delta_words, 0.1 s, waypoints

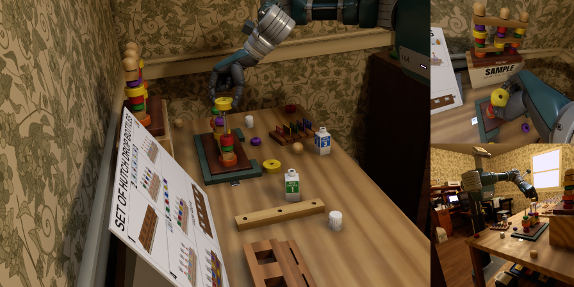R -15 375 963, -22 91 -34, -85 -1 52, 27, tips 15 18 124, 15 75 125, 7 45 63, -10 43 56, -22 41 51. Base. Camera 572, -5 45 89, 100 10 0

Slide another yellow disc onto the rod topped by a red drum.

R left 4 down 38 near 5 tipaway 0 close 16t501512498i501488498m500499501r500500500l501499501 B499499500
